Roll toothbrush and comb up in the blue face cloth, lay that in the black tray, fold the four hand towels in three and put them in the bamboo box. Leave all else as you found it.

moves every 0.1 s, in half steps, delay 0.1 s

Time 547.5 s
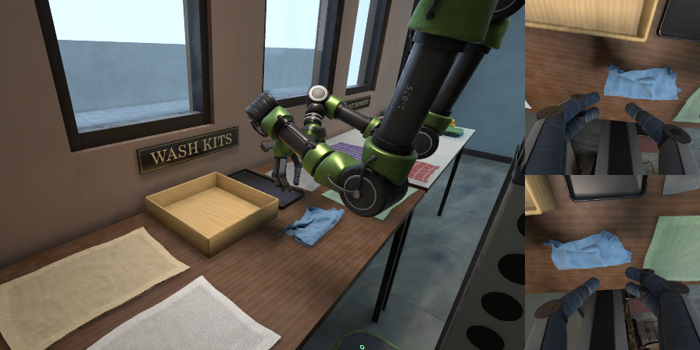C524 R552588478526594479562500578035t500473646i512526646m488525646e621555461 L525588446520597484563500578035t500527645i512474647m488475646e558556378

R501450498e497450501 L501452498e499450502
R501454498e499450502 L501454498e499450502
R503462499e500450500 L503462499e500450500
R503474499e500464500 L503474499e500464500
hold
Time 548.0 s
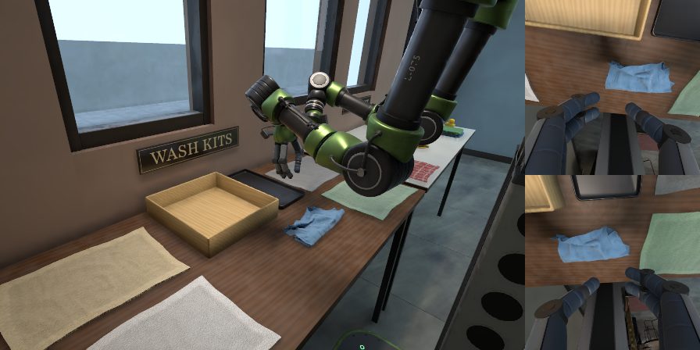C524 R552578478526594479562500578035t500473646i512526646m488525646e621544461 L525578446520597484563500578035t500527645i512474647m488475646e558545378

R501496498
hold
hold
R501506494501496503500t500492500i500508500m500509500 L499498495t500498500i500503499m500502500
R503516488501488505500t500483500i500516500m500517500 L496498488502500501500t500489497i500509497m500508498
R504528481504480509500t500476500i500524500m500524500 L492500482504500505500t500496499i500504499m500503499
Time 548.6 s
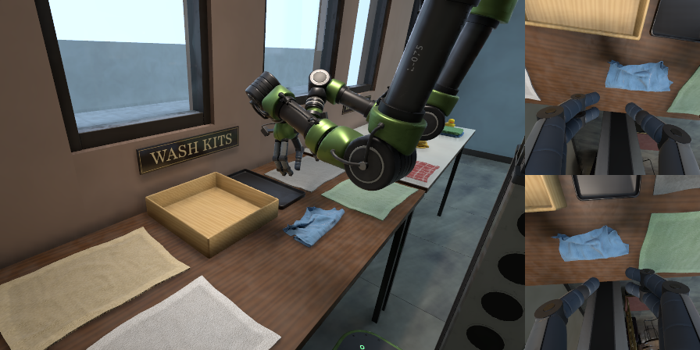C524 R552577478526594479562500578038t500472646i512527646m488526647e622542461 L525577446520597484563500578035t500527645i512474647m488475646e558543378

R503534476504474512500t500478500i500522500m500522500 L492500479506500506500t500488496i500510497m500510497
R502540473507468516500m500515500 L491502476507500509500t500504502i500497502m500498502
R503544472508464518500 L489504472507500509500m500497502
R504548470507462520500 L488504470507500509500i500495502m500495502
R504548470507462520500 L488504470507500509500
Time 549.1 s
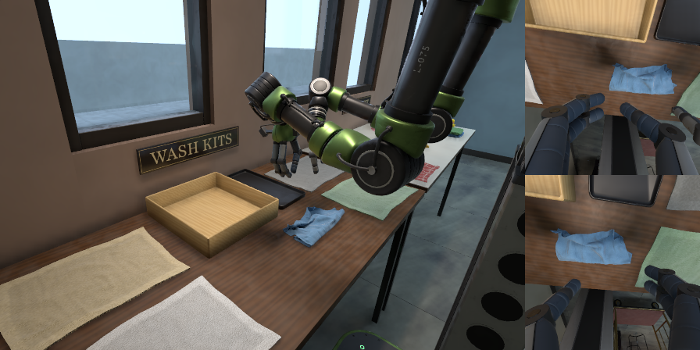C524 R552585473520597487545502589090t500446646i512553647m488553647e625543458 L523577441516598488563500578024t500521645i512479646m488480646e561543374

R501548470507462520500 L488502470507500509500
R504550470507462520500 L487502471506500510500
R504550470507462520500 L485502470507500511500
R504548470508462518500 L485504470508500510500
R503544472507460516500 L486504468507500509500
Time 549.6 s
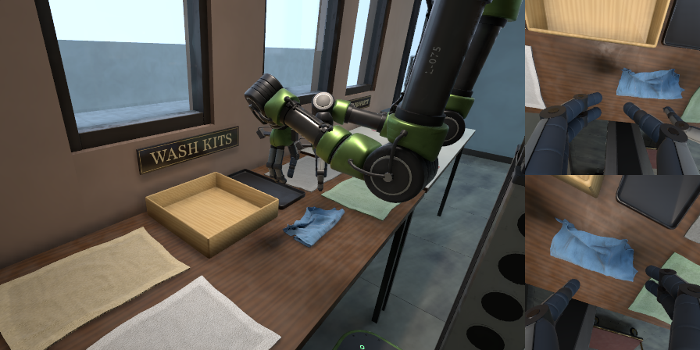C524 R552596467508600497517502599091t500445646i512554647m488554647e631543454 L519578435509599493563500578029t500524646i512477647m488477647e565544369

R504540474504460512500 L488504470507500509500
R503536476505458508500 L488504470507500509500
R502532478504458505500 L487504471508500510500
R501530475505456503500 L485504470507500509500
R503530476505456503500 L486504468506500510500
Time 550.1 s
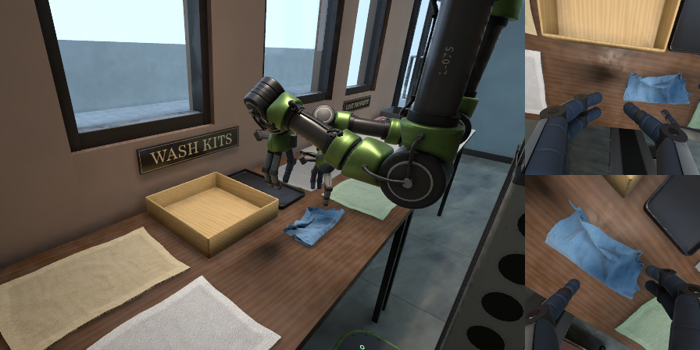C524 R552605462499600502485498599091t500445646i512554647m488554647e633544453 L516579429503600499563499578029t500524646i512477647m488477647e570544365

R503530476503458502500 L486502468506500510500
R504530477503458502500 L488504470508500510500
R503530479503458502500 L487502471508500510500
R503530479505456503500 L487504471507500509500
R501530479503456502500 L487504471507500509500
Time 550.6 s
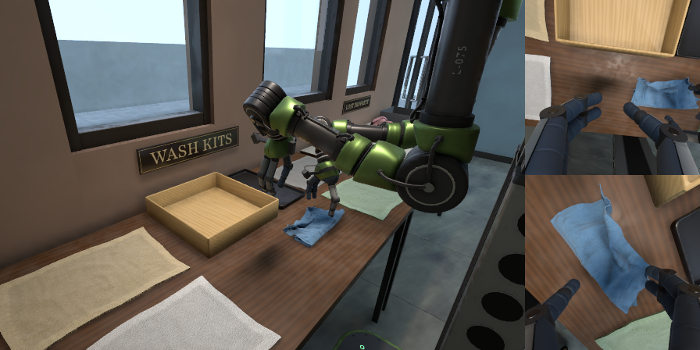C524 R552613456496600505451494587091t500445646i512554647m488554647e630543453 L512580422495600505563499578029t500524646i512477647m488477647e576543361

R501528482502458501500 L489504472507500509500
R502528485499460497500 L490504473507500509500
R503526488498464496500 L491502476507500509500
R501522491497472493500 L492502479505500508500
R501518494496480495500 L493502484
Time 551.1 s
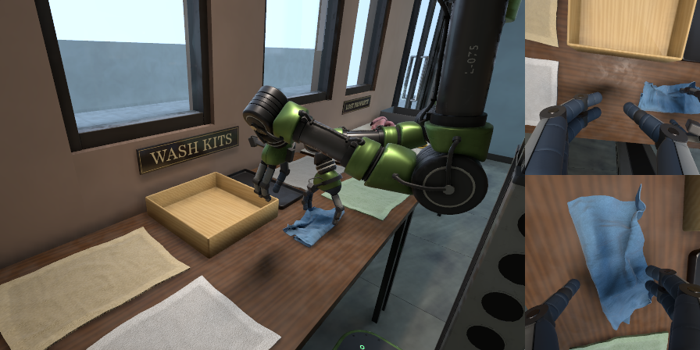C524 R552619453495600504429494570091t500445646i512554647m488554647e626543453 L509581417489599509563499578029t500524646i512477647m488477647e580543361

R502512497498488496500 L497502489501500503500
L499500495
R503500499
hold
hold
hold
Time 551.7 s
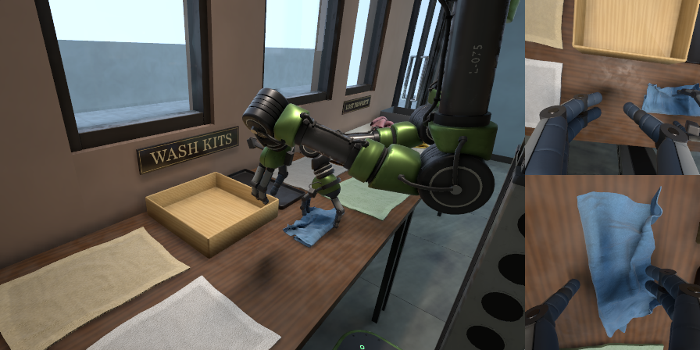C524 R552621452498600502422497563091t500445646i512554647m488554647e623542453 L508582414487599511563500578029t500524646i512477647m488477647e582543360

hold
R503502499
R503504499
R503508499
R502510501
R502512501498500499500
R503512499
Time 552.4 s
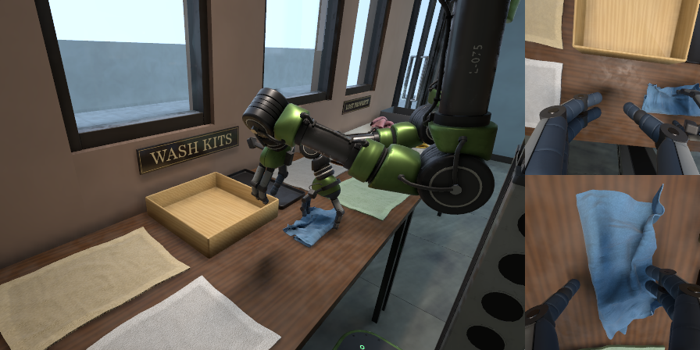C524 R553622452498600502422497563091t500445646i512554647m488554647e623542453 L508582414487599511563500578029t500524646i512477647m488477647e582543360

R503512499499500497500
R503512499
R503514499
R501514498498500499500
R503512499
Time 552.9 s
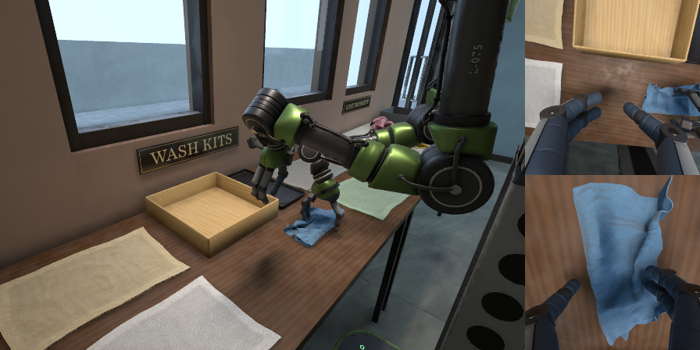C524 R553626452499600501422498563091t500445646i512554647m488554647e621542453 L508582414487599511563500578029t500524646i512477647m488477647e582543360

R503510499
R503508499
hold
hold
hold
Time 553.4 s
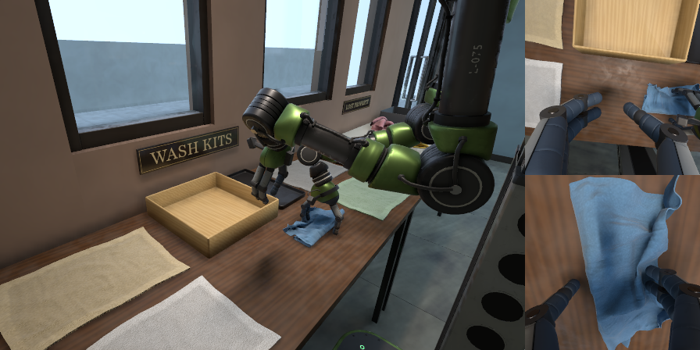C524 R553628452500600501422499563091t500445646i512554647m488554647e620542454 L508582414487599511563500578029t500524646i512477647m488477647e582543360

Rt500501500i500497500m500498500
Rt500509500i500489500m500490500
R502500501t500511500i500488500m500489500
Rt500511500i500488500m500489500
Rt500511500i500488500m500489500
Rt500511500i500495500m500489500
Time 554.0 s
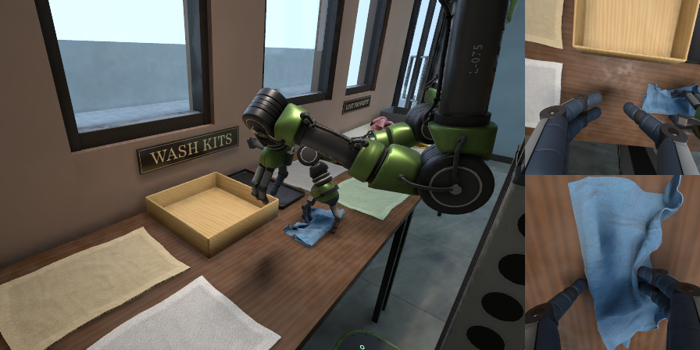C524 R553628452500600501422499563069t500456646i512541647m488543647e620542454 L508582414487599511563500578029t500524646i512477647m488477647e582543360

Rt500504500i500495500m500495500
Rt500505500i500496500m500495500
Rt500503499i500497500m500498499
Rt500504499i500497500m500497499
Rt500504499i500497500m500497500
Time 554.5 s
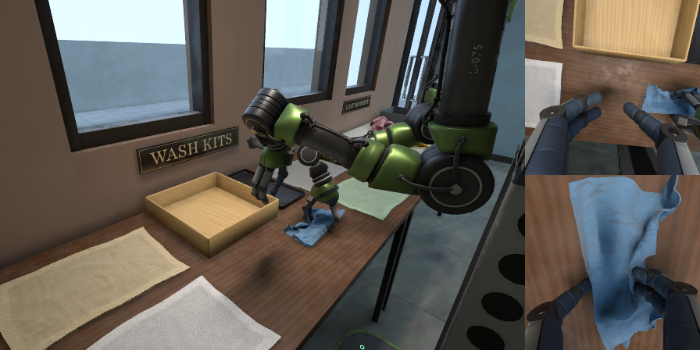C524 R553628452500600501422499563053t500464646i512535647m488534646e620542454 L508582414487599511563500578029t500524646i512477647m488477647e582543360

hold
Rm500498500
Rt500504500m500498500
hold
Ri500497500
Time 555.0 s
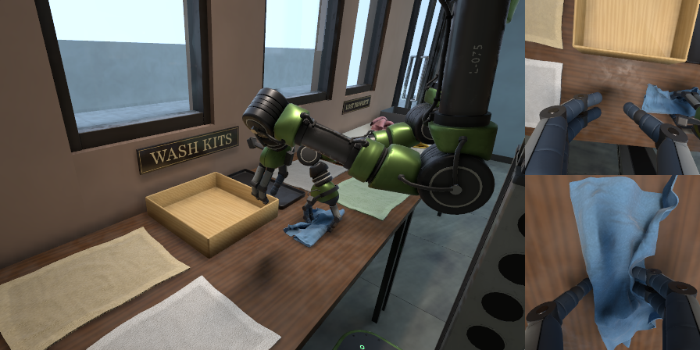C524 R553628452500600501422499563052t500465645i512535647m488533647e620542454 L508582414487599511563500578029t500524646i512477647m488477647e582543360

hold
Ri500496499
Rm500497499
hold
hold
Rm500498500
Ri500497500
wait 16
Rt500505499i500496500m500497500
Rt500507498i500494499m500496499
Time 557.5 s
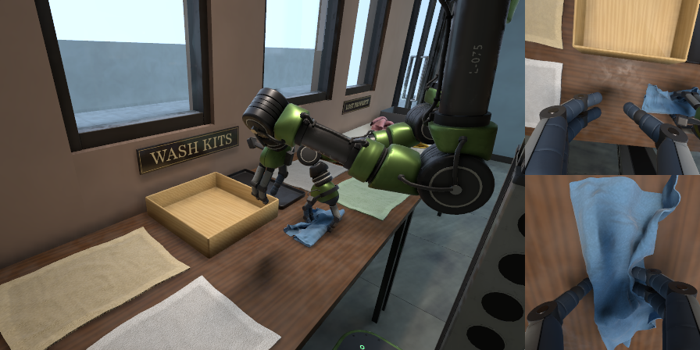C524 R553628452500600501422499563051t500465646i512534647m488533647e620542454 L508582414487599511563500578029t500524646i512477647m488477647e582543360

Rm500495499
Rt500506499i500495499m500496499
Rt500505500i500496500m500496500
Rt500504500i500496500m500496500
Rt500504500i500496500m500496500
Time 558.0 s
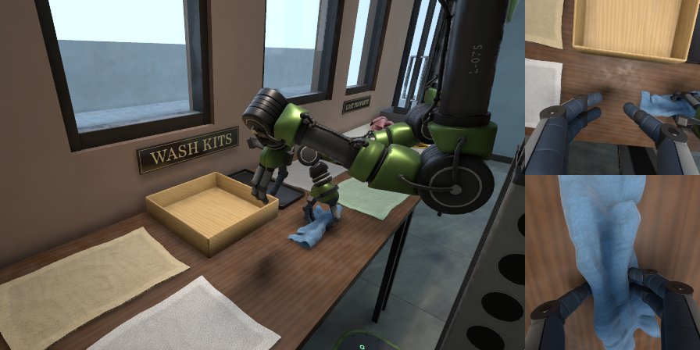C524 R553628452500600501422499563037t500473644i512528646m488527646e620542454 L508582414487599511563500578029t500524646i512477647m488477647e582543360

Rt500504500i500495500m500496500
Rt500504500m500496500
Rt500504500i500496500m500496500
Rt500504500i500496500m500496500
Ri500496500m500496500
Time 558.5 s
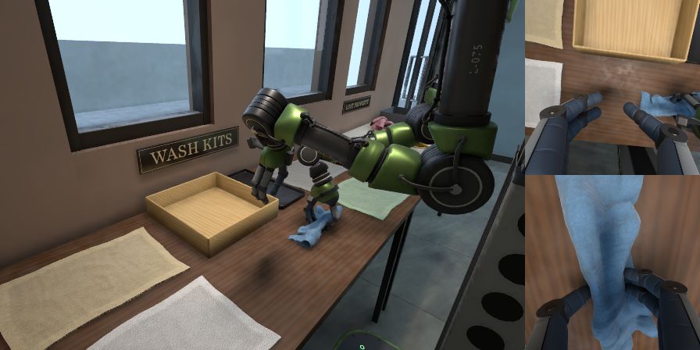C524 R553628452500600501422499563027t500478644i512523646m488523646e620542454 L508582414487599511563500578029t500524646i512477647m488477647e582543360

Rt500503499i500496499m500496499
Rt500504499i500496499m500496499
hold
hold
Ri500498500m500498500
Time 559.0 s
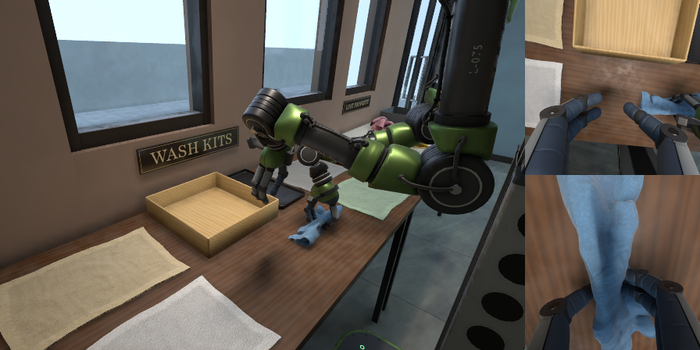C524 R553628452500600501422499563019t500482643i512518645m488518645e620542454 L508582414487599511563500578029t500524646i512477647m488477647e582543360

Rt500502500i500498500m500498500
Ri500498500
Ri500498500m500498500
Rt500502500i500497500m500498500
hold
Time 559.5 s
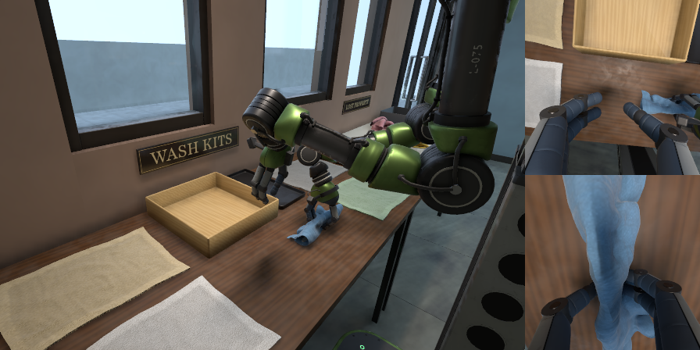C524 R553628452500600501422499563016t500483644i512517645m488517645e620542454 L508582414487599511563500578029t500524646i512477647m488477647e582543360

Rt500503500m500497500
hold
Ri500497499
Rt500503499i500496499m500497499
hold
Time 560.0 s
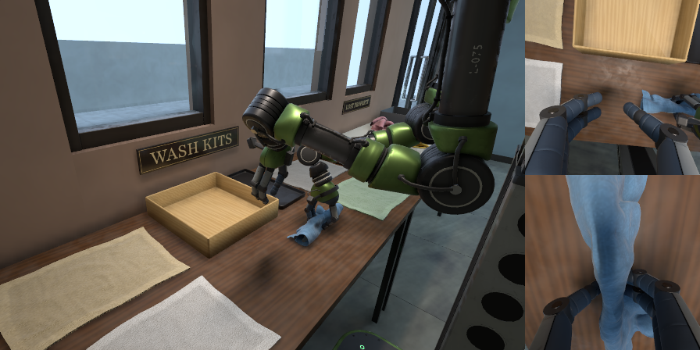C524 R553628452500600501422499563014t500485644i512516646m488516646e620542454 L508582414487599511563500578029t500524646i512477647m488477647e582543360

hold
Rt500503499
hold
hold
hold
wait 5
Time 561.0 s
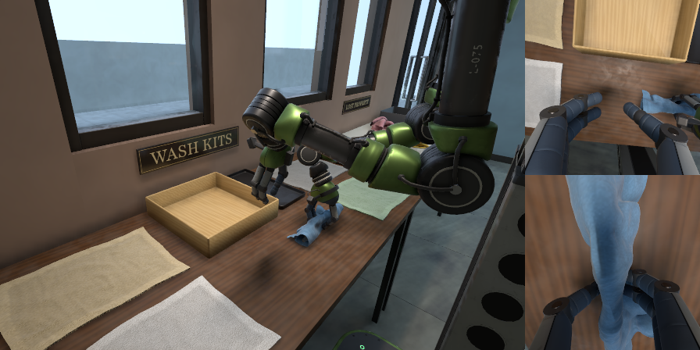C524 R553628452500600501422499563013t500485644i512516646m488515645e620542454 L508582414487599511563500578029t500524646i512477647m488477647e582543360

hold
hold
hold
R503494499
R503488499
